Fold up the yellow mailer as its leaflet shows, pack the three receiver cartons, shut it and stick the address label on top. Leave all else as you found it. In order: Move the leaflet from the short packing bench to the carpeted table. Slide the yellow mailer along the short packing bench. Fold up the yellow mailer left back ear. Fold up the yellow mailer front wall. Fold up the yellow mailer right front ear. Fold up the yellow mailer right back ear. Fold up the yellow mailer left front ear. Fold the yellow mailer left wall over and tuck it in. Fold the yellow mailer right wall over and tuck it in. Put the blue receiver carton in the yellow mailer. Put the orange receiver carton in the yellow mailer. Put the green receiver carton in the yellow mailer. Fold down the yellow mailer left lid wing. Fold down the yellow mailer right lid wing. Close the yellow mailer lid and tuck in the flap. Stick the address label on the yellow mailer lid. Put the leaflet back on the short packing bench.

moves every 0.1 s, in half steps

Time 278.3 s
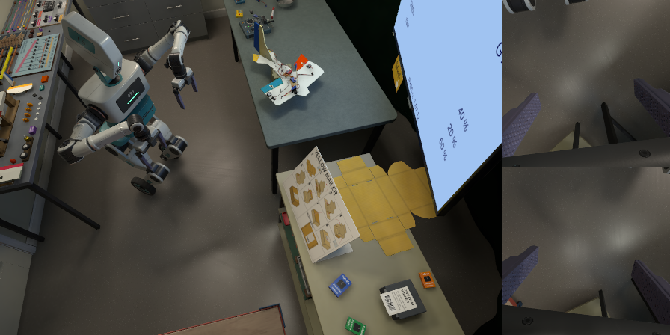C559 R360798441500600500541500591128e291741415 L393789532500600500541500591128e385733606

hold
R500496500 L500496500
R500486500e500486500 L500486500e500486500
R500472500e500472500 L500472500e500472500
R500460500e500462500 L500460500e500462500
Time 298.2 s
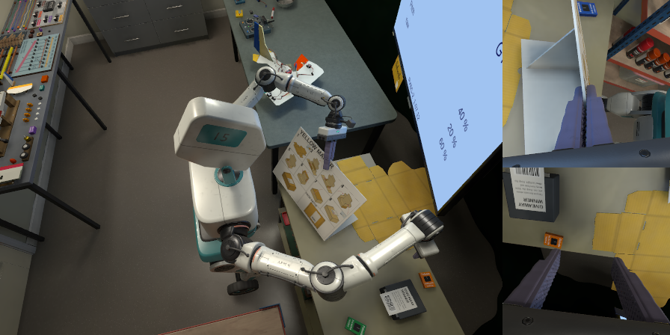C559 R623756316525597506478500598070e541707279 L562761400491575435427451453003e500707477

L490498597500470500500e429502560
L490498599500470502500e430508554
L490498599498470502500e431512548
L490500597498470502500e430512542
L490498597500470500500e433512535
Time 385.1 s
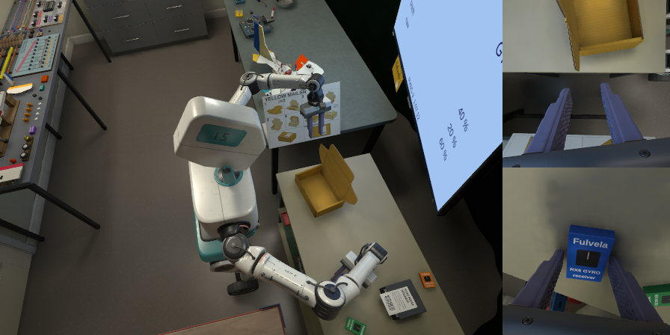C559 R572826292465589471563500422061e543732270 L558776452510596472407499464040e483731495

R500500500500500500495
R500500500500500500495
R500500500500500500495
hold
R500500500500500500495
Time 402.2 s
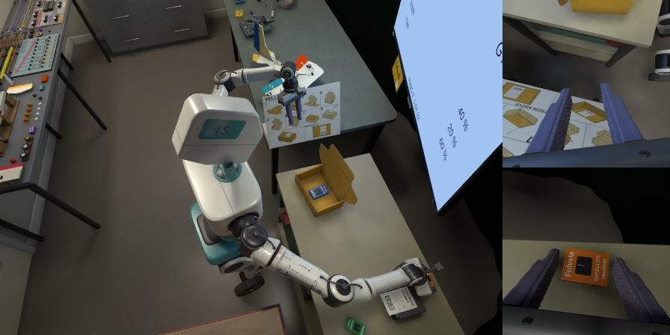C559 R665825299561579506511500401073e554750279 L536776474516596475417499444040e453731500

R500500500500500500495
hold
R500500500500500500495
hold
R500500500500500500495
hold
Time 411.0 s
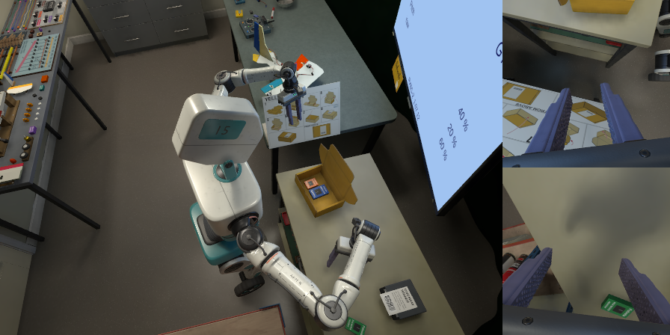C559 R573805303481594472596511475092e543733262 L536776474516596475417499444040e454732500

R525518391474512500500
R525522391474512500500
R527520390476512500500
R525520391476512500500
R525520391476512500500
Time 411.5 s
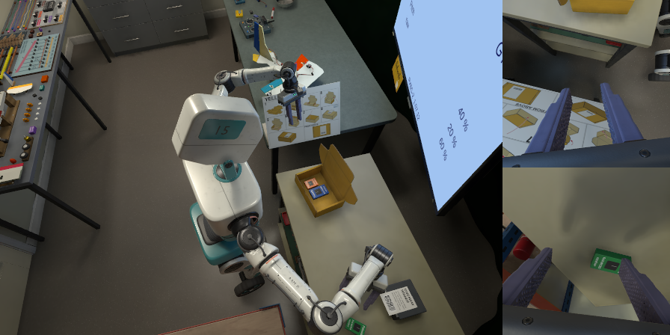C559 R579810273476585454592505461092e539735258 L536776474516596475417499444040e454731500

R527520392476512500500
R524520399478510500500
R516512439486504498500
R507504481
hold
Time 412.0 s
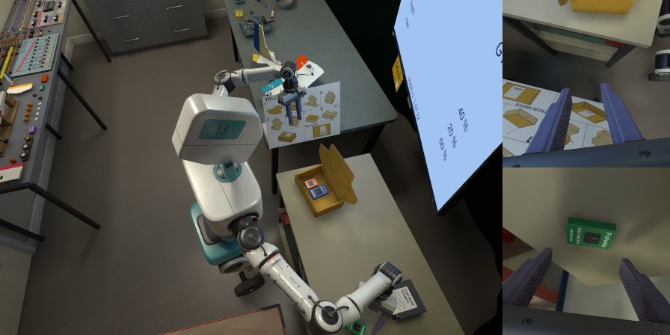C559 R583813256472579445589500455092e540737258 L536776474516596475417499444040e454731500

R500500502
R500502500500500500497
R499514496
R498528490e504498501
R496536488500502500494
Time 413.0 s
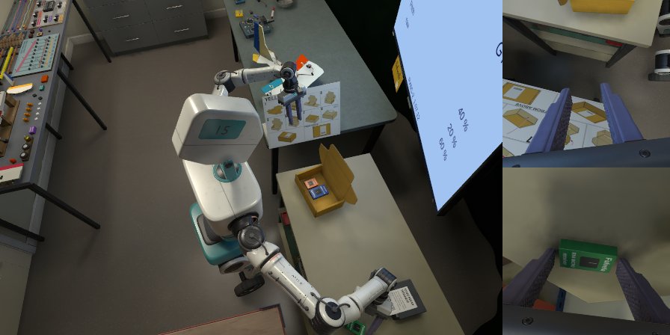C559 R582826254472579445589500455084e542739260 L536776474516596475417499444040e454731500

hold
R500498500500500498495
hold
R500500500500500500495
hold
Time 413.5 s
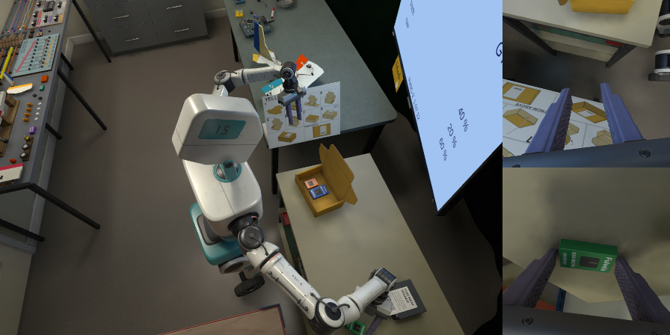C559 R582826254472579445589500455079e541739260 L536776474516596475417499444040e454731500

R500500500500500500495
hold
hold
R500500500500500500495
R500500500500500500495
hold
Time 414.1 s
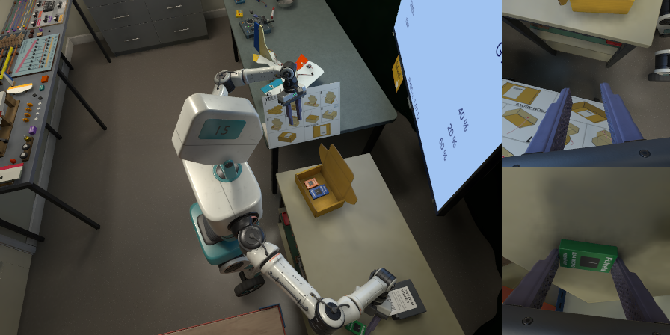C559 R582825254472579445589500455069e541739260 L536776474516596475417499444040e454731500

R500500500500500500495
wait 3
R499468504500498500495
R498438511
R494438527500494500504
R490456548498488502500
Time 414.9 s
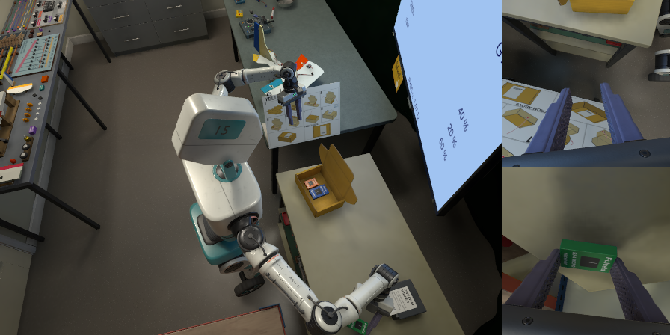C559 R582816257474579445590499457068e539737257 L536776474516596475417499444040e454731500

R486468573498482502500
R483472592500478502500
R482474598500476500500
R482476598500476500500e532488533 Le500502500
R482476598500476502500e538486544
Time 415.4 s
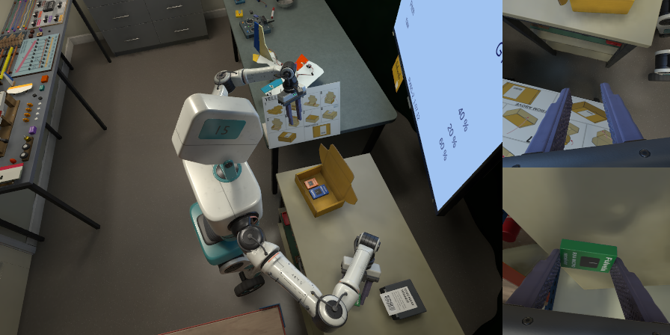C559 R578808281487579440597499477068e544735262 L536776474515596475417499444040e454732500

R482478600500476502500e541480552
R482480600500478502500e545470566
R484482602500478502500e545460574
R485486604502480500500e543458586
R487488604502482500500e537464591
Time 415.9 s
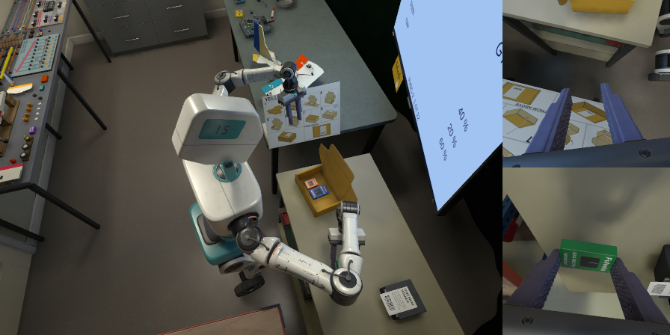C559 R573803309500579438600499499068e556726281 L536776474515596475417499444040e454732500

R487488604500482502500e530462596
R489488603500480502500e522468600 Le498496502
R489486603502480500500e514470599
R487488604502482500500e507468602
R487490604502482500500
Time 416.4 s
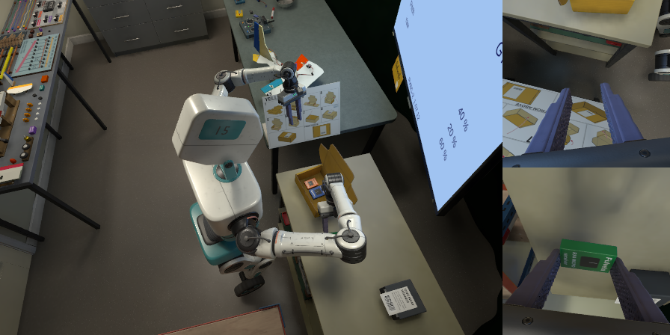C559 R570799337511578439599500517068e562717309 L536776474515596475417499444040e453731500

R487490606502480500500
R489494605500482502500e486484602
R493498605500484500500e479484605
R495502606502486500500e477502597
R495508604502488500500
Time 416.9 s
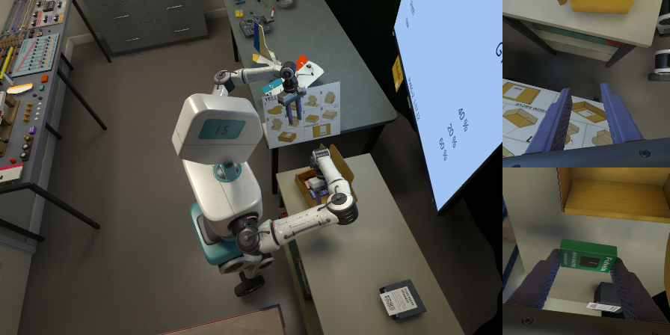C559 R568798366520579441595500532068e559715337 L536776475516596475417499444040e453731500

R497510604502490500500
R498510598502490500500
R498506561
hold
hold
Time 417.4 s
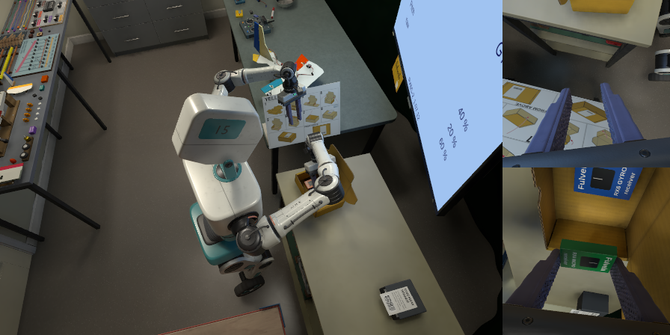C559 R567800386523579443593500538068e553720354 L536776475516596475417499444040e453731500

hold
hold
hold
R491510522
R483520543
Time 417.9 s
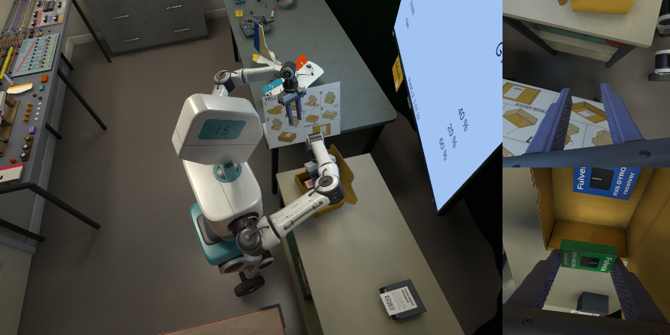C559 R567800387523579443593500538068e552721355 L536776474516596475417499444040e453731500

R484528537
R493534519
R499550506
R500562502
R500570500
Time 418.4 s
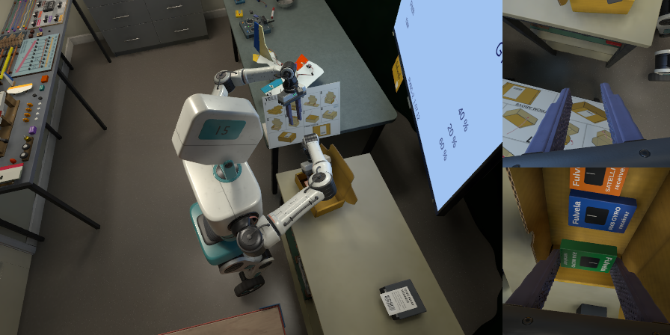C559 R564812392523579443593500538068e549730362 L536776474516596475417499444040e453731500

R500566500
R498546500
R500526500
R500522500
R500526500502500502511
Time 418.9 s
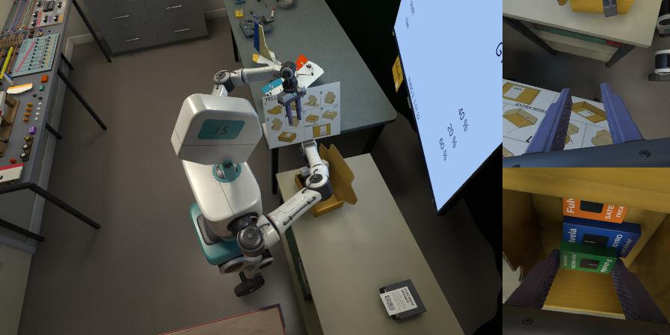C559 R564821392524578442593499538069e547736364 L536776474516596475417499444040e453731500

R500526500
hold
R502510500
R498506502500498502500
R498504502
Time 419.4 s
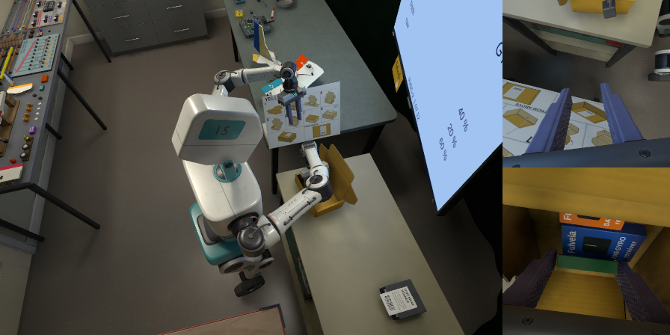C559 R565824392524578443593499537079e547738364 L536776474516596475417499444040e453731500

hold
hold
R500492500
R502484498501498504496
R504484497500500502500
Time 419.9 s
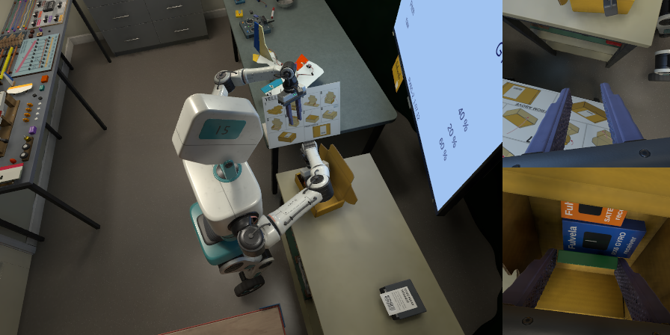C559 R565822392524579443592500538080e548736363 L536776475516596475417499444040e453731500

hold
R500498500500500500496
hold
R500500500500500500496
hold
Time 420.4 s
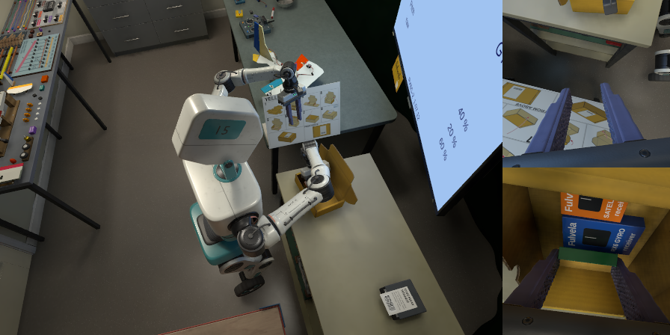C559 R565822392524579443593500538069e548736363 L536776474516596475417499444040e453731500

R498500500500500500496
hold
R500500500
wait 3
R503502491
R507504483
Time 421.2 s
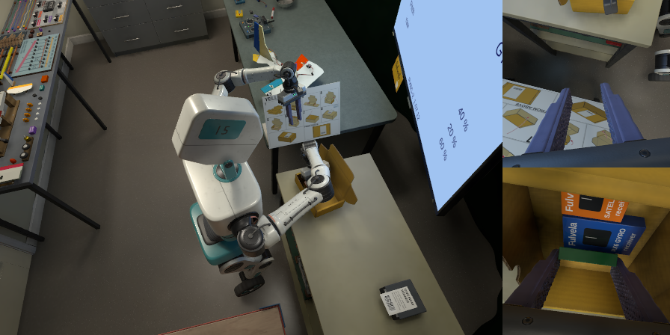C559 R565822391524579443593500538069e549736362 L536776474516596475417499444040e453731500

R511506478
R509510478
R507514481
R507518483500500500511
R506514489
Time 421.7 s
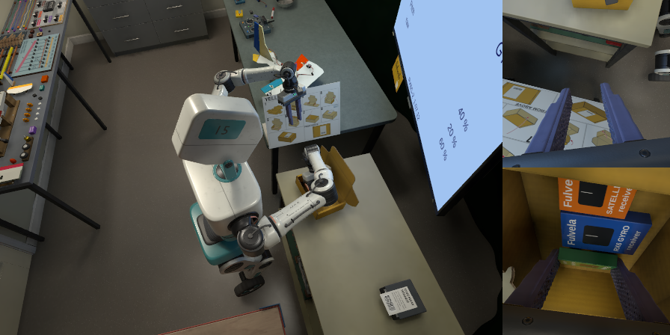C559 R567824386523579443593500538069e551736358 L536776474516596475417499444040e453731500

hold
hold
hold
hold
R500458500 L529500467500506500500
R500416500500500500497 L558500434500512500500
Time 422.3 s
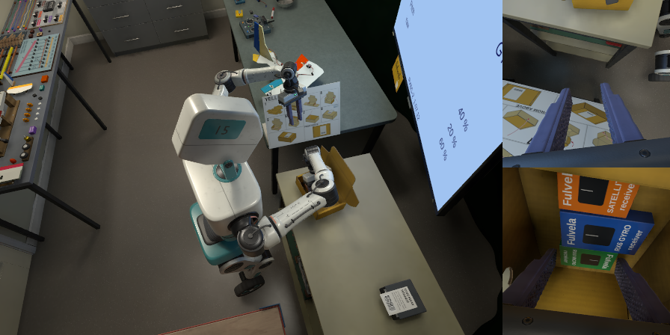C559 R567822386524579443593500538080e552734357 L538776472515596475416499445040e456731499

R502402498502500502500 L572500417500514500500
R503406491503500504500 L570500418502514500500
R507410479509500505491 L568500420502514498500
R511416468517502507479e523432419 L568500422500514498500
R513420457522502511500e524438399 L568500422500514498500
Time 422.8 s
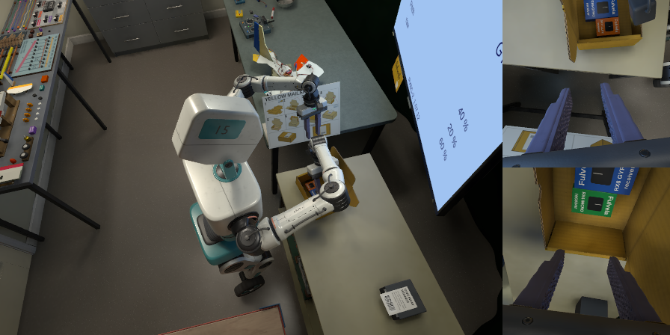C559 R569796382521584450592499538056e556716344 L557776450511596473410499457040e479730488

R515424455524500512489e518446390 L563500427500512498500
R515426455524500512500 L539500455500508500500
R518430459524502512496 L514500486
R523446470522502511500
R533464480518500509500
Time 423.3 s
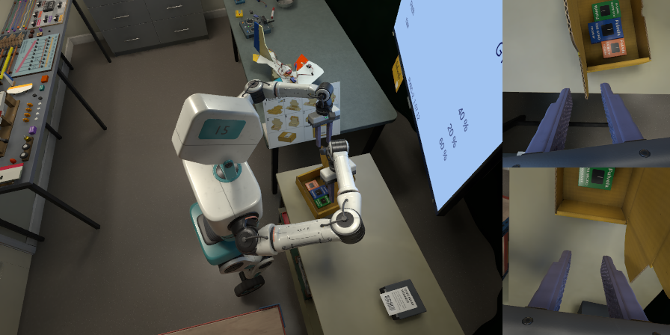C559 R573777371512595472593500538041e559706315 L566776439510596473407499463040e489729480

R551484490515500508500 L500500500
R570496497518500509500
R583506501520500509500
R585508502522500509500
R555504501
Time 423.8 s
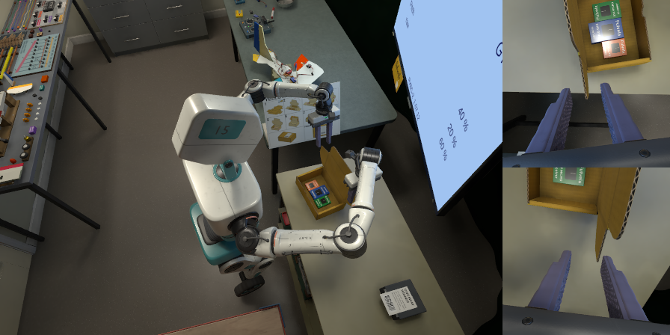C559 R592776369503599490592501538041e560711307 L566776439510596473407499463040e489729480

R520502499504500499500
hold
R498500500
L500500500
hold
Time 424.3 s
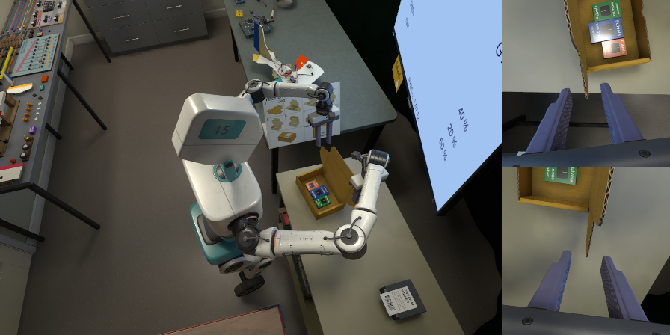C559 R595776369503600492592500538041e561712307 L566776439510596473407499463040e489729480

R498510502500500500496 L500510498500500500497
R495528507 L501528496
R493542509500500500493 L501544494
R493546509 L501548494500500498497
R495536507 L501534494
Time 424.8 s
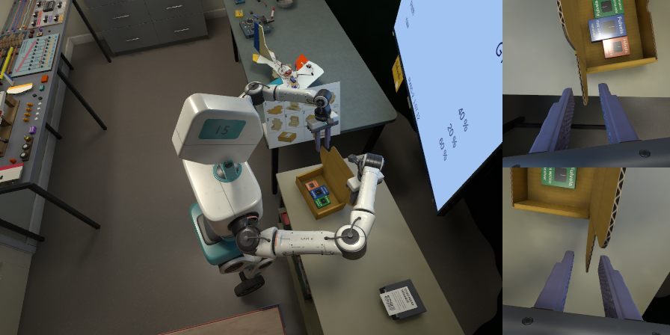C559 R593785371503600491592500538034e562715308 L566785438510596473407499463034e489733481

R499516504 L499516496
R500504500
L500500500
R500500500500500500466 L500500500500500500466
hold
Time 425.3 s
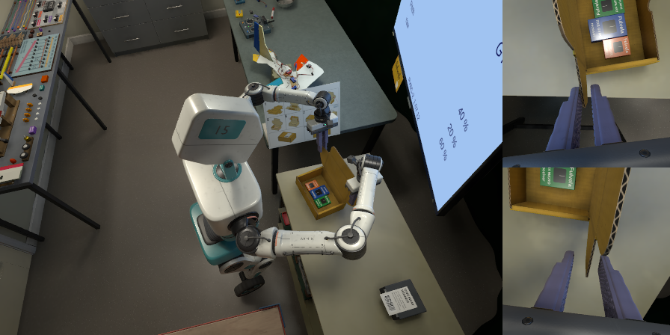C559 R593786371503600492592500538033e562716308 L566786438511596473407500463004e489734481

hold
hold
hold
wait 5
R496500499500508500500 L498500498500492502500
R491500497500522500500e495488497 L491500495500478500500
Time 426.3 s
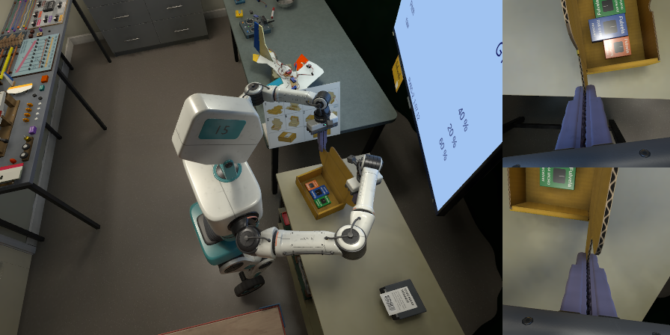C559 R593786371503600491593500536002e562716308 L566786438511596473408500461002e488734481

R487500496500532500500e497492496 L487500492500468500500
R485500496500536500500e499498496 L487500492500464500500
R486500498502536500500e499496494 L489500492500464500500
R486500498502534500500 L488500490500464500500
R486500500500534500500 L490500489500464500500
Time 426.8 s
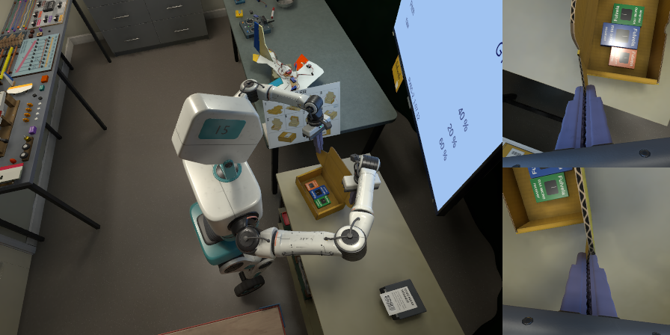C559 R589786370501600491600499505002e561714306 L562786436520596479425501434002e483733486

R486500500500536500500 L490500489500464502500
R484500503500536500500 L492500487500464502500
R484500503500536500500 L492500487500464500500e498486500
R485500505502534500500 L492500487498466500500
R487500504502534500500 L494500487498466500500
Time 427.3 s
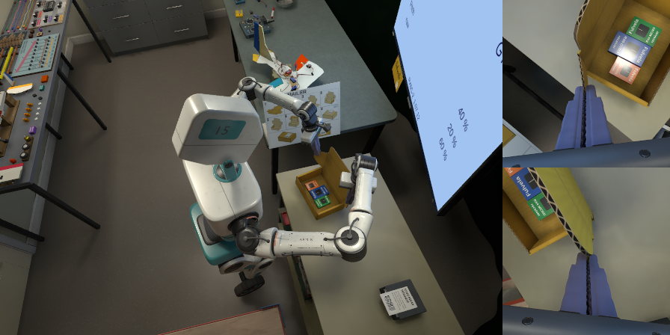C559 R585786371498600492596499472002e561714306 L560786433527595486451501413002e482730486

R487500506500536500500 L493500485500464500500
R487500506500536500500 L493500485500464500500
R487500506502534500500 L495500485498464500500
R487500508502534500500e498490500 L497500484498464500500
R487500510502536500500 L497500484498464500500
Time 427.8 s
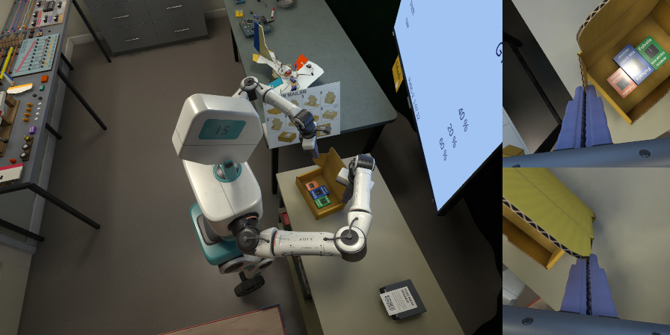C559 R582786372496600493582499442002e561712306 L558786429530595496484501401002e485728484

R487500510502536500500 L497500484498466500500
R489500510502534500500 L499500484500466500500
R489500510502534500500 L501500484500464500500
R490500512502534500500 L502500486498464500500
R492500513500534500500 L502502486498466500500
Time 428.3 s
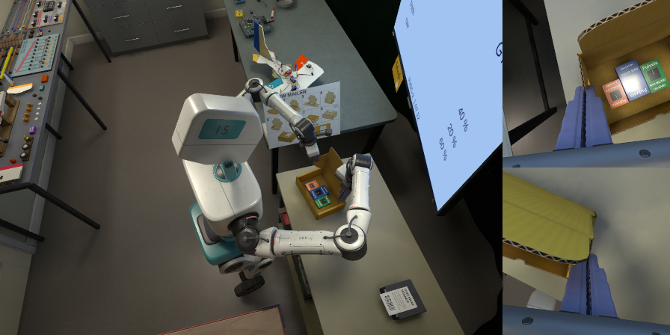C559 R579786375494600495558500419002e560711307 L558786425530595506518501402002e490726479

R494500513500534500500 L504502485498466500500
R494500513502534500500 L506500485498466500500
R489504508505528493500 L500504486501474494500
R484510499509514480500 L488510488507486481500
R478514491512502474500 L478516489510498474500
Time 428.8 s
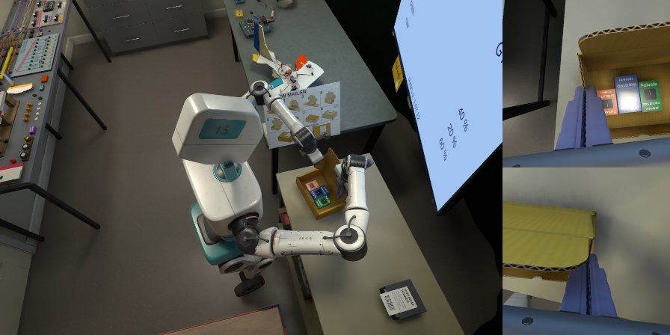C559 R576787377500600500535500406002e560710304 L558787421535592516542500409002e495725474

R478516489512500472500e487486458 L476516490512502474500
R480518491512500472500e486486464 L478520491512500474500e502500502
R480520491512500474500 L480520491512500474500
R482520491512500474500 L480522491512500474500
R483522493512500474500 L483524493512500474500
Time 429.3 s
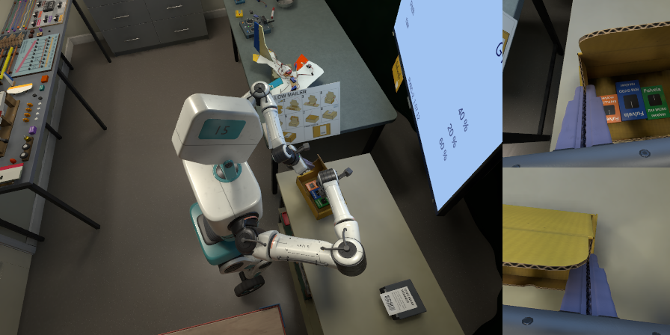C559 R571792375528595512536501407002e557708295 L552792419558577526542499409002e495726473

R485524492512500474500 L483524493512500474500
R485524492512500474500 L485526494512500474500e525518469
R489518496509500480518 L489520496509500478500e522506472
R496508499505500491500 L495510497
hold
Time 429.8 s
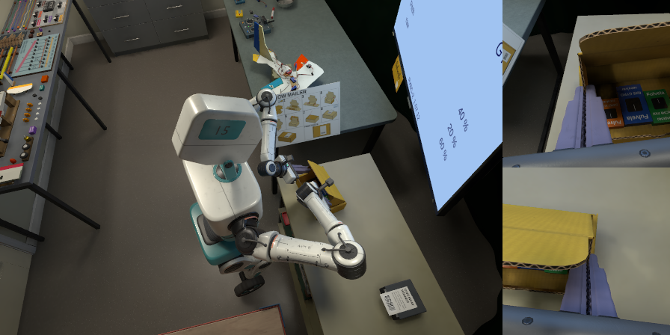C559 R567797373547586520536502407003e557710294 L549797417573561532541498409002e500730467

L500502500
hold
R500500500
hold
hold
R481466493496492501500e486472488
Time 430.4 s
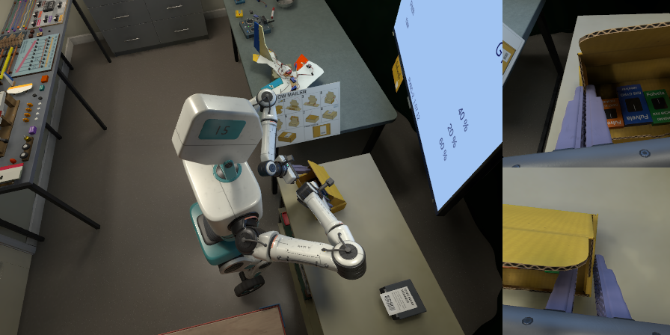C559 R567797373546586520536502407020e557710294 L549797417572561532541498409002e500730467

R463436484494484501495e473458470
R464438488490476500500
R477458494486470502491
R483466497486466502500
R484468499486464502500
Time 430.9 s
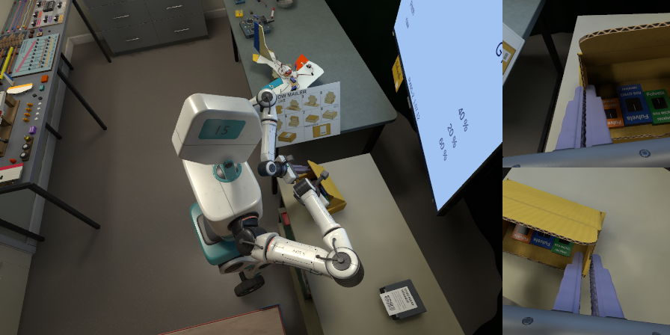C559 R559783371540589522557494418011e551702286 L549797417572561532541499409002e501730467

R481468497486464502500
R484468499486466502496
R483468497486466500500e486486490
R483468497486464500495e487486492
R486470498486466502500e491490495
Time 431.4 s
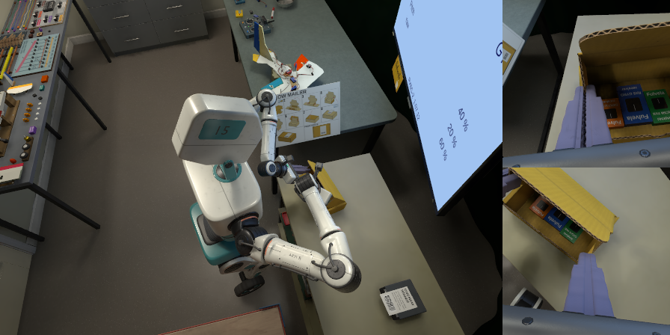C559 R554774370532592522581486443000e548699283 L549797417572561532541499409002e500730467

R488470500486466502500e496492501
R493472507486464502500e500490510
R501476516486464500500
R508480523486466500500
R513482528486466502500
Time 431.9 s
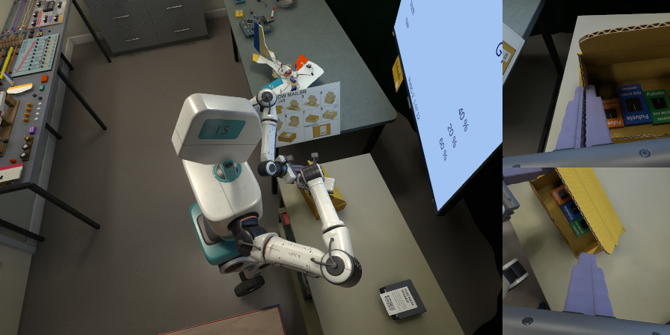C559 R553767373524595519595481474000e548697286 L549797417572561532541499409002e501730467

R515484530486466502500
R515484530486466500500
R513482530486464500500
R515484528488464502500
R514496526488466502500
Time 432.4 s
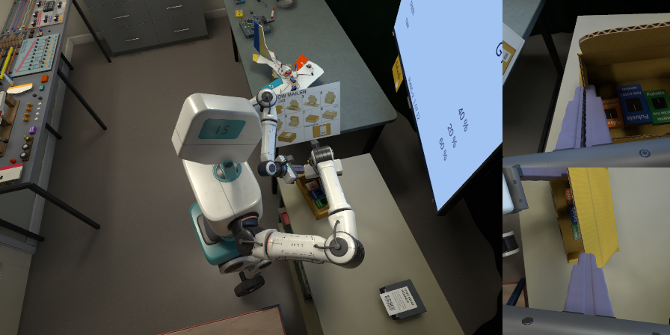C559 R557762381516598512598482509000e551696298 L549797417572561532541499409002e501730467

R516510524486466500500
R516524524486464500500
R513536518488468500500e510510535
R494538503494480499500
R476534492
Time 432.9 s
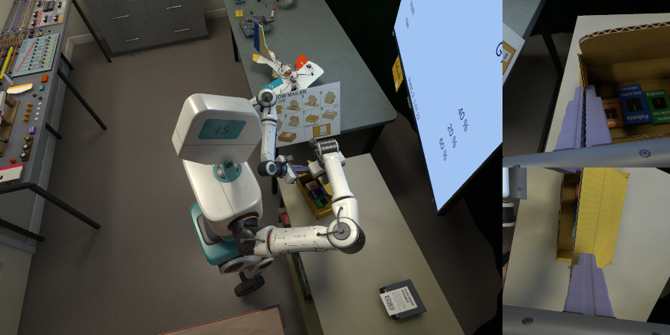C559 R560769386513599505591486538000e554698307 L549797417572561532541499409002e501730467

R471534486500500500500
R474540488
R482548491
R489550494 L502498500498500500518
R495534497
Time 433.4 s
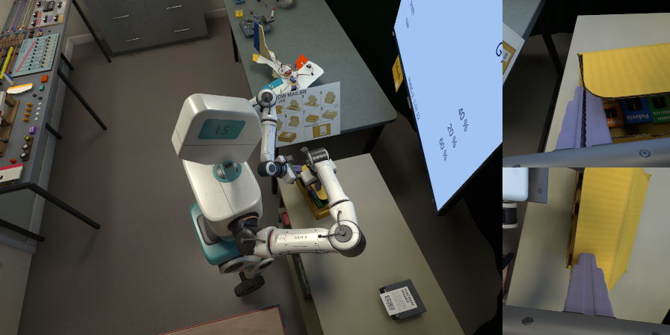C559 R554779383513599506591486539000e556701306 L549797417573561532541498409002e501730467

hold
hold
hold
hold
hold
hold
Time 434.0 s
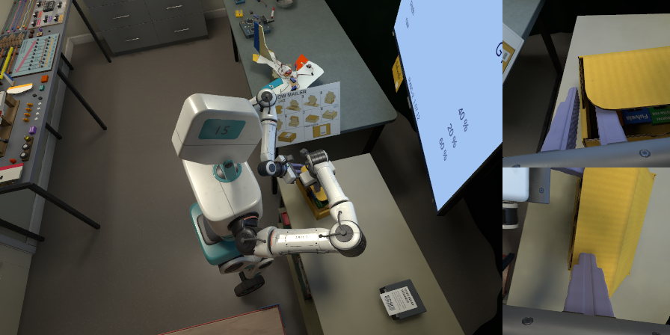C559 R553781383513599505591486539000e556702306 L549797417573561531541498409020e500730467

L481510493496502513500
L463518486494502523500
L457520483492504526500
R502504500 L457520487490504526500
R497514496 L460510517489502530500
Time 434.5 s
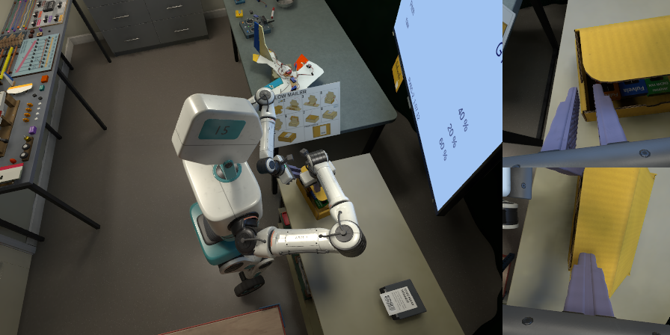C559 R553781383513599505591486539000e556702306 L540801414561575526539500408020e498731470

R491524495 L465498546487500531500e437476571
R493520497 L477492555488500528500
R498508498 L491492546490500524503
L521492539491500520500
L544494535491500520506
